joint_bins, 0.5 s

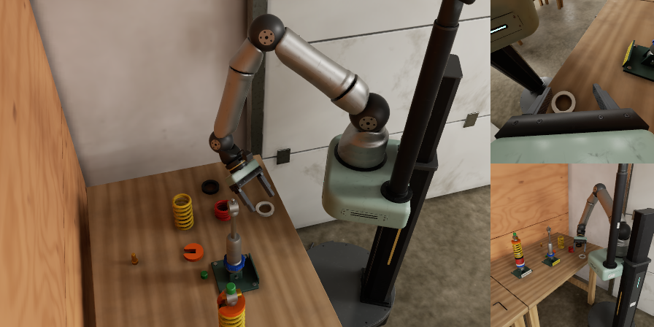R joints 2 49 16 117 24 55 -158, 324 174 66, -65 38 -66, 51 86 0, 80. Torso joints 534. Base. Camera 157 1212 1168, 15 -73 -67, -98 -21 0

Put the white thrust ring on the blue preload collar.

140 136 137 133 102 109 134 185 128 128 128 128
